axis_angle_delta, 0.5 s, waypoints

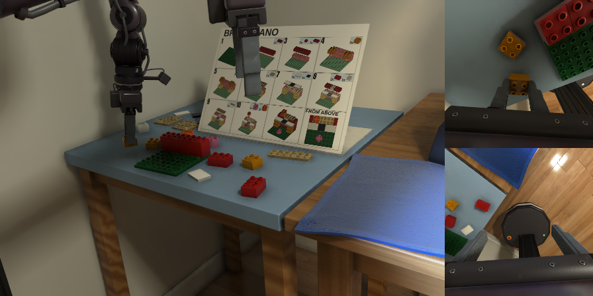R 373 45 1010, 0 0 -100, 0 -100 0, 110. L 114 466 808, -14 -4 -99, 25 -97 1, 30. Base. Camera 314 -541 1129, 2 94 -35, 99 -6 -9

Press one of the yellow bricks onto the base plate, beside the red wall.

right position: -0.1 0.0 0.0; rotation: 0.73 -0.69 -0.03 0.1
left position: 5.8 -3.5 0.6; rotation: 0.00 0.01 1.00 31.9; gripper: 0.0
base: 0.0 0.0 0.0
